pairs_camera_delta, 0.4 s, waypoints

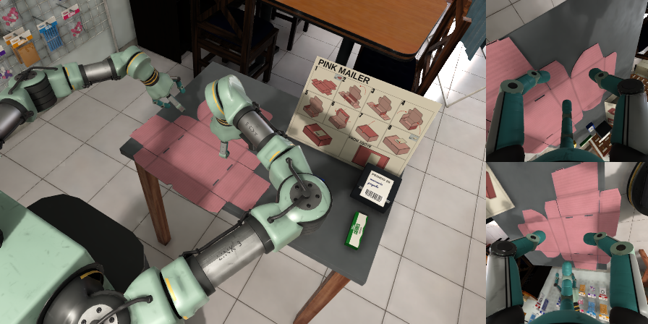R -35 -61 949, 0 32 95, -97 22 -7, 65, tips 0 -46 147, 33 19 147, -33 19 147. L -236 -214 1219, 36 34 87, 36 -91 21, 66, tips 0 47 147, 33 -19 147, -33 -19 147. Base. Camera 1753, 7 -60 -80

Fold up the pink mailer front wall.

R: position x=+43 y=-11 z=+31 rotation rx=+7.5 ry=-2.8 rz=-18.7 grip=-10 thumb thumb_x=+0 thumb_y=+10 thumb_z=+0 index index_x=-2 index_y=-1 index_z=+0 middle middle_x=+2 middle_y=-1 middle_z=+0 | L: rotation rx=+0.2 ry=+0.2 rz=-0.2 grip=-31 thumb thumb_x=+0 thumb_y=-15 thumb_z=-2 index index_x=-12 index_y=+7 index_z=-4 middle middle_x=+12 middle_y=+7 middle_z=-4 | base forward=+0 left=+0 turn_left=+0.0
